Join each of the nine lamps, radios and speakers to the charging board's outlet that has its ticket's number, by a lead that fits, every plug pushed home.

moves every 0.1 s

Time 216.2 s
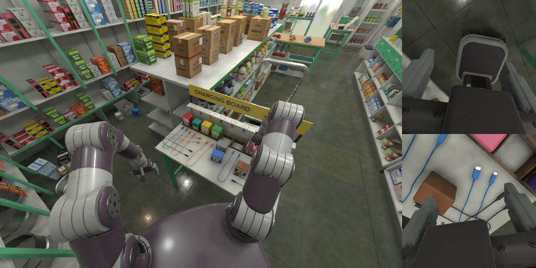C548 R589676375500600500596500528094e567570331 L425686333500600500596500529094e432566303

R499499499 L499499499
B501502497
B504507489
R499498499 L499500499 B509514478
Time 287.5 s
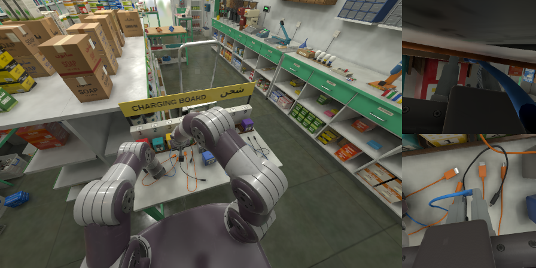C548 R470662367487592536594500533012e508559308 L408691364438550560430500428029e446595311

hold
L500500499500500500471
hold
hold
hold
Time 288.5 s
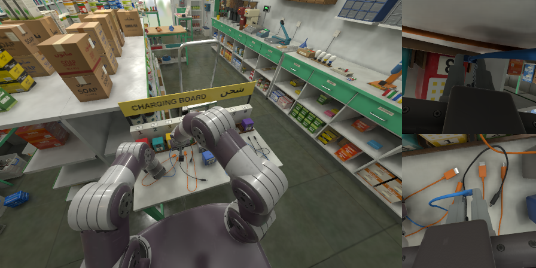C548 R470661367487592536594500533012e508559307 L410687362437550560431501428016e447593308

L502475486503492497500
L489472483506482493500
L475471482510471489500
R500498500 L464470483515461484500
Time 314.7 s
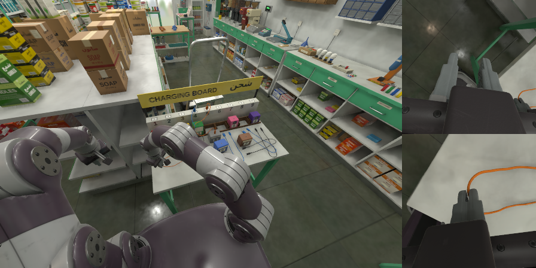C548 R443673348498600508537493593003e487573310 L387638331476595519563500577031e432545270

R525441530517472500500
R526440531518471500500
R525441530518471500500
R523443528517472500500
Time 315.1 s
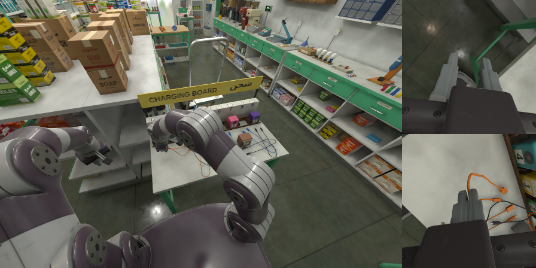C548 R453648361488594531497469595003e502555304 L386638331476595519563500577031e432545270

R518452523515476499500
R513463516512482499500
R507476508508488499500
R503485502506493500500
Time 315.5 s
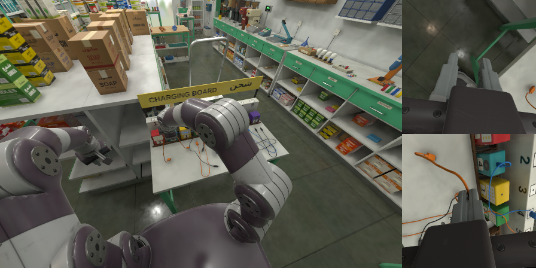C548 R459632368478588542471453583003e512548299 L386638331476595519563500577031e431545270

R501488500505495500500
R501489499504495500500
R500489499504495500500
R501489499504495500500
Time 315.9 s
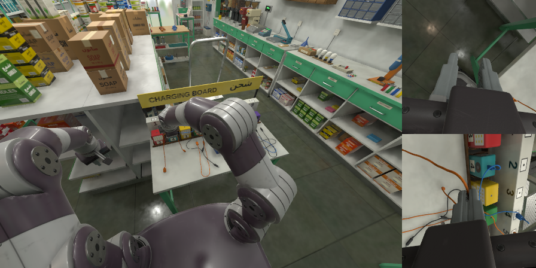C548 R459628368475585546465448577003e515546297 L386638331476595519563500578031e432545270

R501488499504495500500
R501487499505496500500
R501485500505496501500
R501482499505496502500
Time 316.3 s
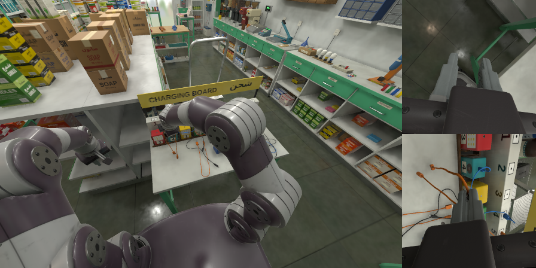C548 R459622368471582550460442571003e517544294 L386638331476595519563500578031e432545270

R501483499505497503500
R501487499504499502500
R501493500502500501500
R500497500
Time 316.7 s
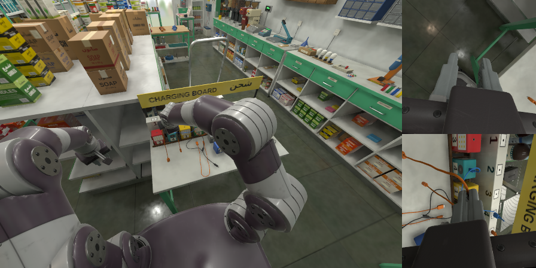C548 R459617368468578554460437567003e520542291 L386638331476595519563500578031e431545270

hold
hold
hold
hold
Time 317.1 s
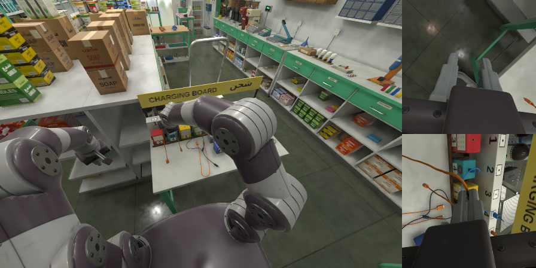C548 R459617368468578554460437567003e520542291 L386638331476595519563500577031e432545270

hold
hold
hold
hold
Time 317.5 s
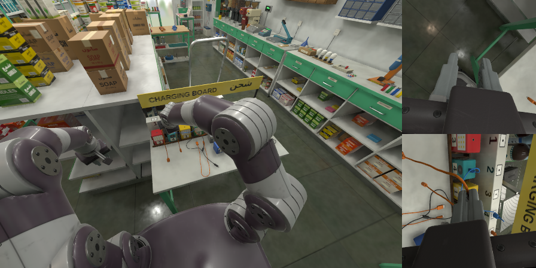C548 R459617368468578554460437567003e520542291 L386638331476595519563500577031e431545270

hold
hold
hold
hold
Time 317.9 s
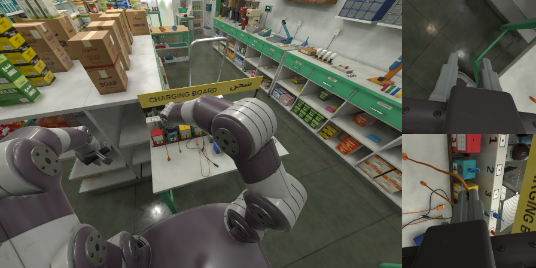C548 R459617368468578554460437567003e520542291 L386638331476595519563500577031e431545270

hold
hold
hold
hold
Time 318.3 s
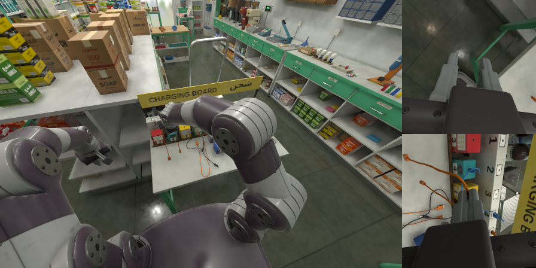C548 R459617368468578554460437567003e520542291 L386638331476595519563500577031e431545270

hold
hold
hold
hold
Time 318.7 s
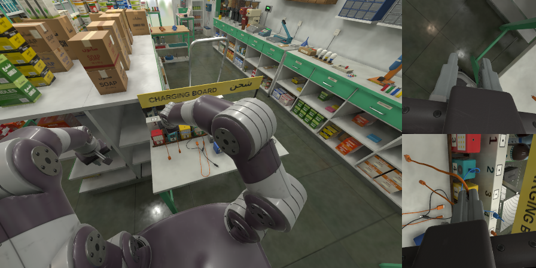C548 R459617368468578554460437567003e520542291 L386638331476595519563500578031e431545270

hold
hold
hold
hold
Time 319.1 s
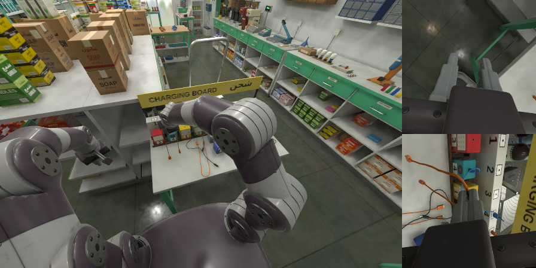C548 R459617368468578554460437567003e520542291 L386638331476595519563500578031e431545270

hold
hold
hold
hold
R497500503
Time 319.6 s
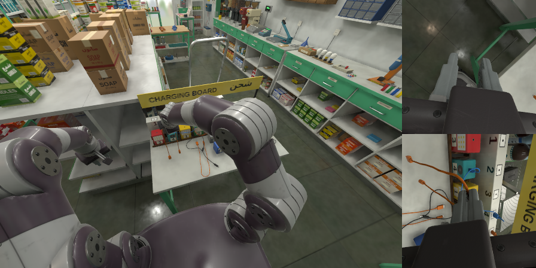C548 R459617368468578554460437567003e520542291 L386638331476595519563500577031e431545270

R492501507
R487502511
R483502514499500500500
R482502515
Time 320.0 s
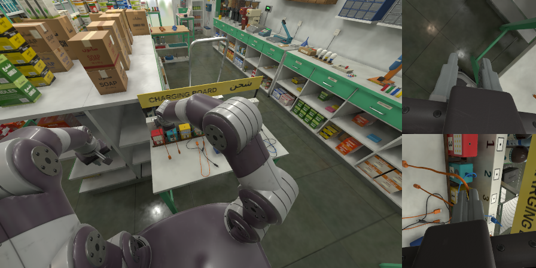C548 R453618373468579553459438568003e515545296 L386638331476595519563500578031e431545270

R482502515500500500500
R482502515500500500500
R483502515499501500500
R483502515
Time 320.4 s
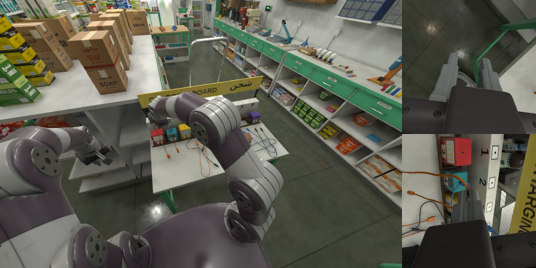C548 R446620379469580552459440569003e508550303 L386638331476595519563500578031e432545270

R483502515500500500500
R487503511500501499500
R492504506499502499500
R497506501498503500500
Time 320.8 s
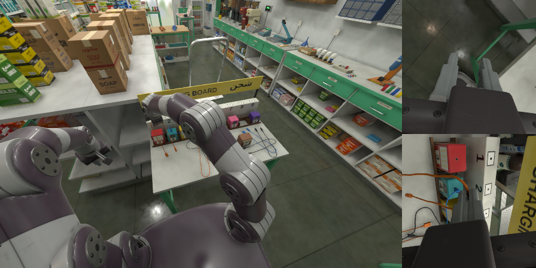C548 R439621385471581551459441570003e502555308 L387638331476595519563500577031e432545270

R500507498498504499500
R502509496497505498500
R503511495496505498500
R503510494497505499500
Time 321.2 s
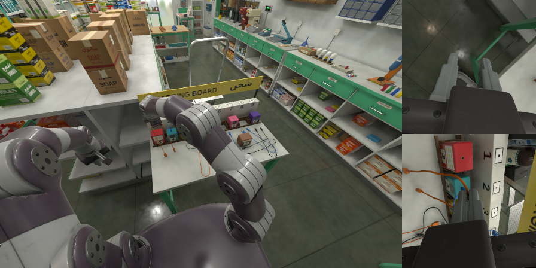C548 R439625384476584549463445575003e499557309 L387638331476595519563500577031e432545270

R504510492497505499500
R506509484497505499500
R508508477497504499500
R510507471497504498500
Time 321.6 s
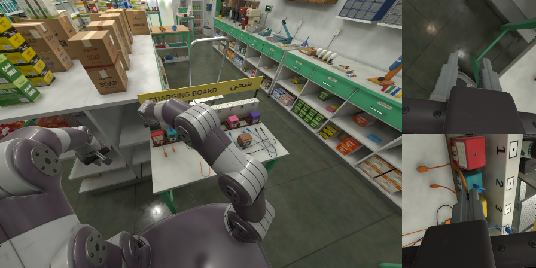C548 R440630379481586547468449580003e499556306 L387638331476595519563500577031e432545270

R511507468496504498500
R511510466496504499500
R512513466495504499500
R511518467494503498500
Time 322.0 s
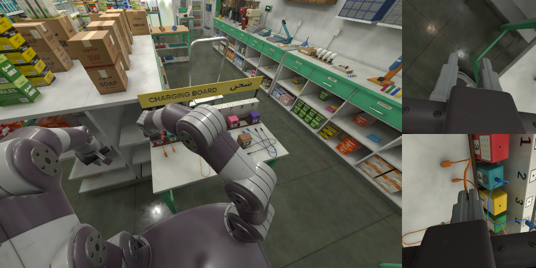C548 R445635364485589543472454585003e502553300 L387638331476595519563500578031e432545270

R511525468493501497500
R511532467491500497500
R512536466490500497500
R513540464489500497500
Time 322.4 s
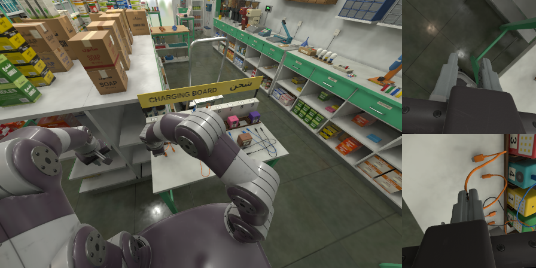C548 R449646352489593534472464589003e501554298 L386638331476595519563500578031e432545270

R512540463489500497500
R512540463489500497500
R513540462489500497500
R513540463489500497500
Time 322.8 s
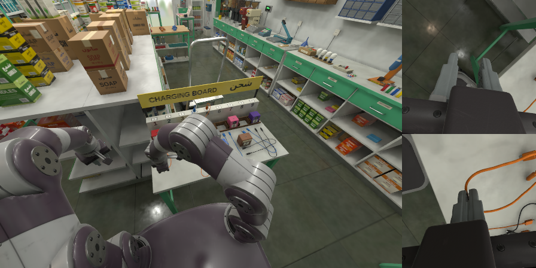C548 R454666334494598517471482594003e497558298 L387638331476595519563500578031e432545270

R512540464489500497500
R511537468490500497500
R509533473492500498500
R507528480494500499500
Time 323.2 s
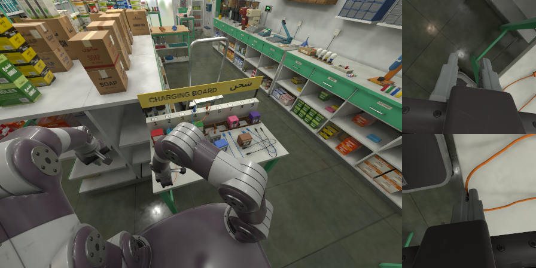C548 R458683321499600503470496595003e490566300 L386638331476595519563500578031e432545270

R505523488
R503516494498500500500
R502510497499500500521
R501504499
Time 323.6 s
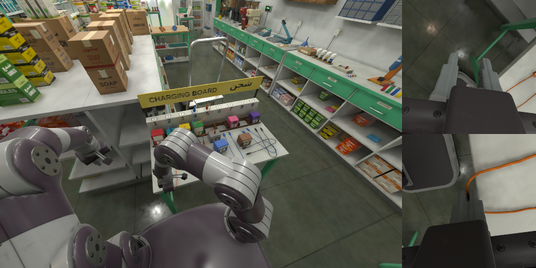C548 R459691318500600500470500596017e487571301 L387638331476595519563500577031e432545270

hold
hold
hold
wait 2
R501494500
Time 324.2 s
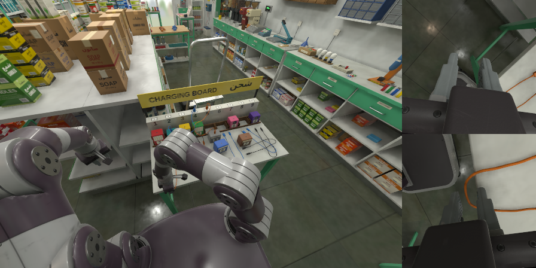C548 R459691317500600500470500596024e487572301 L387638331476595519563500577031e432545270

R501487500
R501473499
R501462499
R501464499
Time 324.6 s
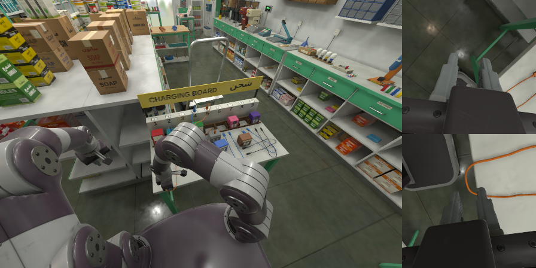C548 R459680318499600500470500596024e492564298 L387638331476595519563500577031e432545270

R501473500
R501486500
hold
R501499499
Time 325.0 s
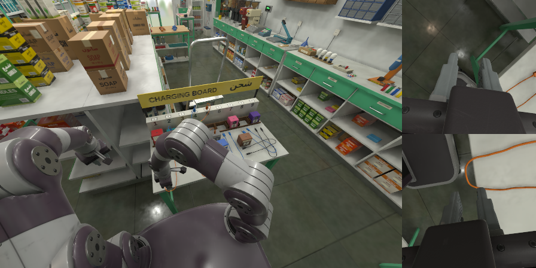C548 R459674318500600500470500596024e495560297 L386638331476595519563500578031e432545270

hold
R501499500500500500517
R503498506
R507496515500502500500
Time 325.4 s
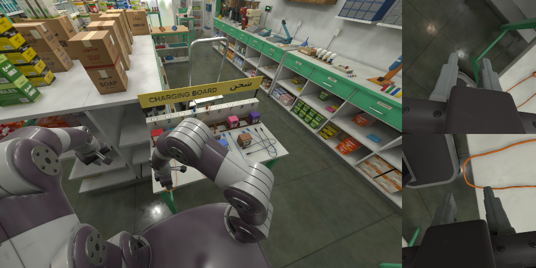C548 R460673320500600500471500596041e495560298 L386638331476595519563500577031e432545270

R512493531500504500500
R517491545500506500500
R521489557501508500500
R524487565501509500500
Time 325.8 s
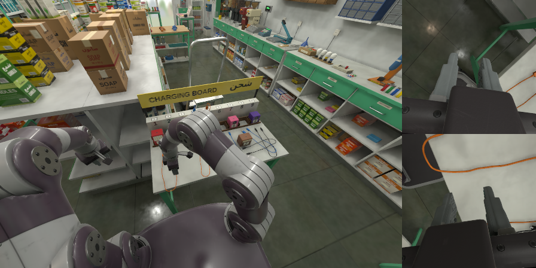C548 R467669340499600500481500598041e500560306 L386638331476595519563500577031e432545270

R524486568501509500500
R525486569501509499500
R525488569501509499500
R524492567501509499500
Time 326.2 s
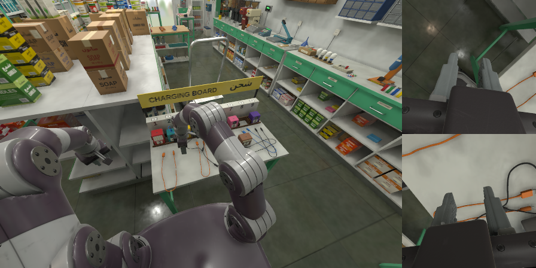C548 R476664366500600499492501600041e506564321 L386638331476595519563500577031e432545270

R521504558501508500500
R517516546501507500500
R511526529
R506532514502502499500
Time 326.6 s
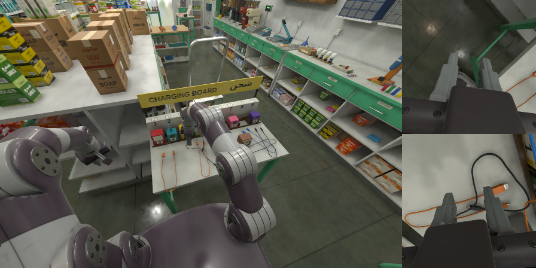C548 R483672386500600499502501600041e508577333 L386638330476595519563500577031e432545270

R503532505
R501528501
R500518500
R500508499
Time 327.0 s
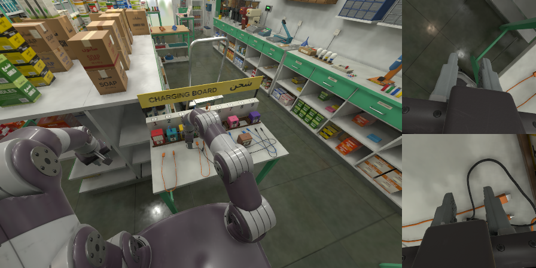C548 R484682388501600500502500600041e507584336 L387638331476595519563500577031e432545270

hold
R500500499
hold
hold
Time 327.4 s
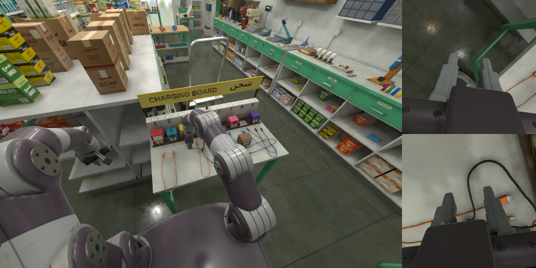C548 R483683388501600500502500600041e507585336 L387638331476595519563500577031e432545270

R500503499500503501477
R499508499500507501500
R499513500500509500500
R498516500500510500500
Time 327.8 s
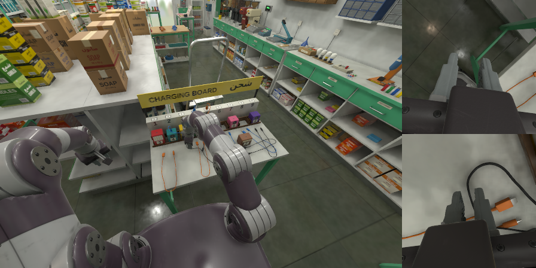C548 R483686388500600500511500599018e506587337 L386638331476595519563500577031e432545270

R499515500500508500500
R500511499
R501505499501501501500
R501502499
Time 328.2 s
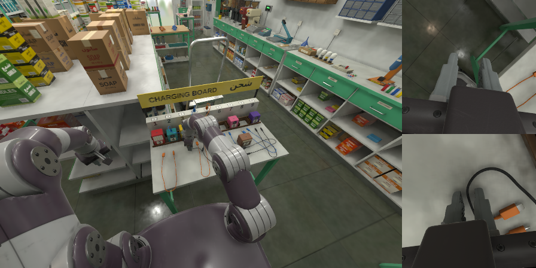C548 R483691388499600500518500598018e506591338 L387638331476595519563500577031e432545270

hold
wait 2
R500500499
R500501499
R501502499
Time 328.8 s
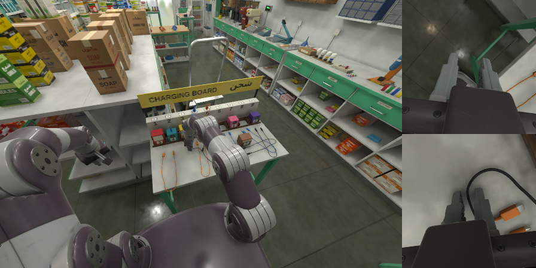C548 R482692388499600500518500598018e506592338 L387638331476595519563500577031e432545270

R501502499
R501502499
R500503500
R501499499
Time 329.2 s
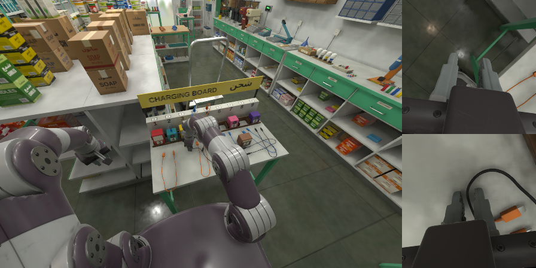C548 R483693388500600500518500598017e506592339 L386638331476595519563500578031e432545270

hold
R500499500
hold
hold
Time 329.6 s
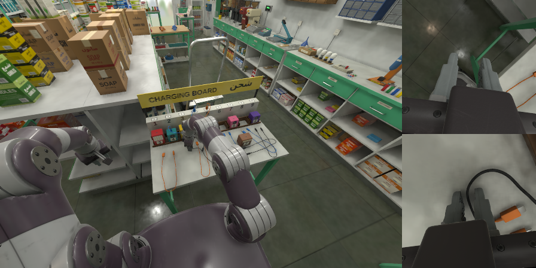C548 R483693388499600500518500598018e506592338 L387638331476595519563500577031e432545270

hold
R501499499500500500482
hold
hold
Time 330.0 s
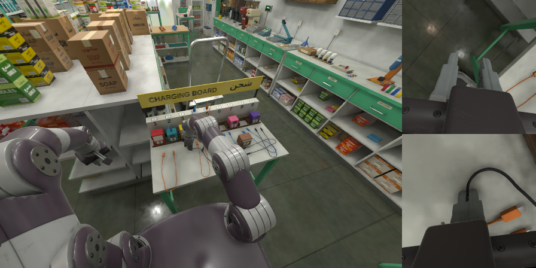C548 R483693388500600500518500598003e506592338 L387638331476595519563500577031e432545270

hold
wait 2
R500490500
R500480500
R502470499501499500500
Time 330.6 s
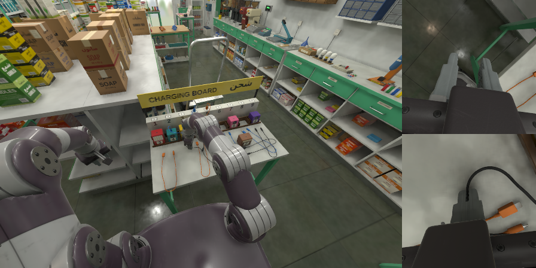C548 R482689388499600500518500598003e506589337 L387638331476595519563500577031e432545270

R503462498503498500500
R505459497505496500500
R507461496508493500500
R509460496510491501500
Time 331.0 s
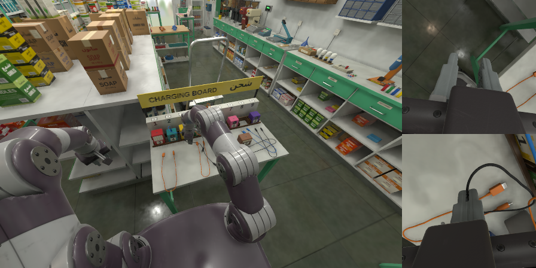C548 R484675387499600507514494599003e509575331 L387638331476595519563500578031e432545270

R509457496511490501500
R510455496512490501500
R510455496513490501500
R510455496513490501500
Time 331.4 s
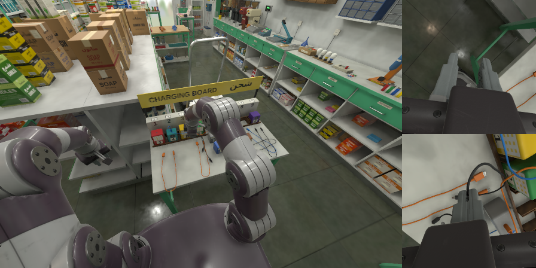C548 R488657386495597524500476597003e515558319 L386638331476595519563500578031e432545270

R510456496512490501500
R509459496511491501500
R507464497510492500500
R505470498509494500500
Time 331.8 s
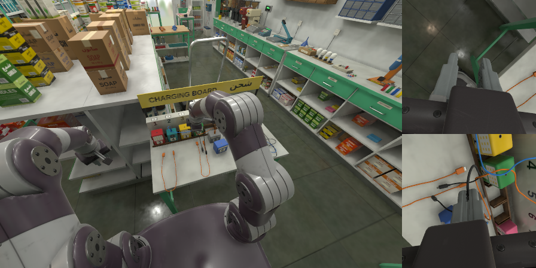C548 R491637384488590541485457589003e522548307 L386638331476595519563500578031e431545270

R503476498507496500500
R502481499506497500500
R501483500506497501500
R501484499506498501500
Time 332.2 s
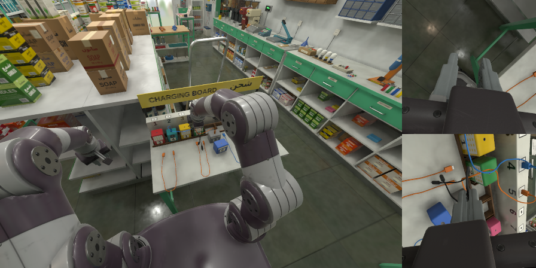C548 R492628384485586550481448584003e525544300 L386638331476595519563500578031e431545270

R500483499506498500500
R500484499505498500500
R501485499505498500500
R501485499505498501500
